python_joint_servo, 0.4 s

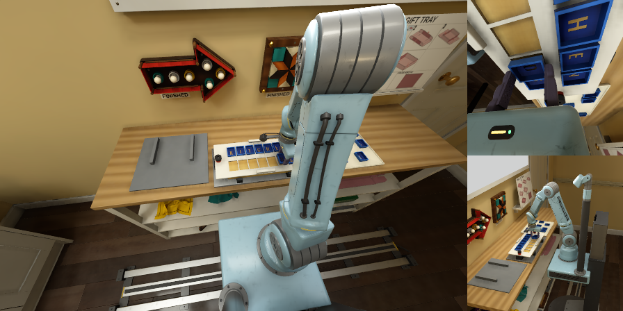R joints -9 18 -27 133 5 37 51, 398 -88 77, 0 0 -100, 100 0 0, 49. Torso joints 495. Base. Camera 13 175 614, 59 -8 -80, -13 -99 0
arm.servo_j([-0.150, 0.308, -0.471, 2.317, 0.088, 0.653, 0.885])
arm.gripper.move(0.049)
torso.move(0.495)
base.move(0.000, 0.000, 0.000)

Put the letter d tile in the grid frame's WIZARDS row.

arm.servo_j([-0.132, 0.326, -0.461, 2.314, 0.107, 0.658, 0.865])
arm.gripper.move(0.045)
